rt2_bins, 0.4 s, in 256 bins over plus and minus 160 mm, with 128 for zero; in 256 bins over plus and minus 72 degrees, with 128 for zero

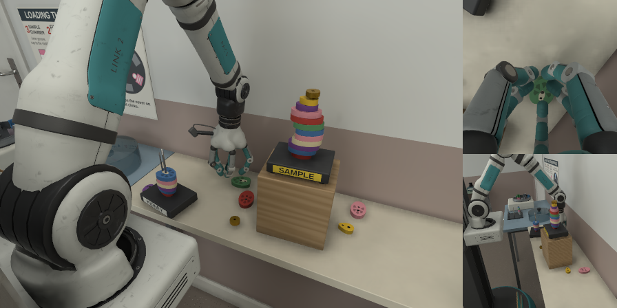R 527 41 55, -4 10 -99, 87 -49 -8, 37, tips 0 -16 147, 16 -5 147, 10 14 147, -24 40 147, -16 -5 147. Camera -78 -296 523, 76 40 -51, 45 -89 -3

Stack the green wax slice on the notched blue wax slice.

0 130 122 135 126 128 137 197 128 119 128 136 125 128 133 135 128 135 113 129 120 126 128
